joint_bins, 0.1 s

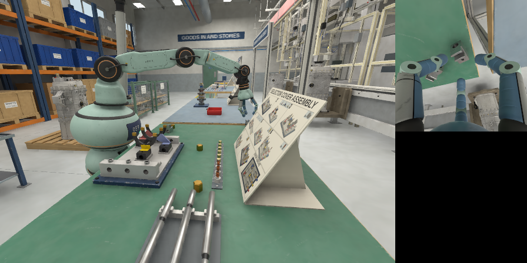R joints -23 71 33 -8 61 -17, 692 273 887, 20 0 -98, 72 67 14, 54, tips 0 -35 147, 30 18 147, -30 18 147. Torso joints 305. Base. Camera 543 -886 1120, -14 95 -29, 99 14 -2

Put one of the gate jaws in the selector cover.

127 129 130 126 123 133 82 128 133 128 124 125 128 132 125 128 128 128 128 128
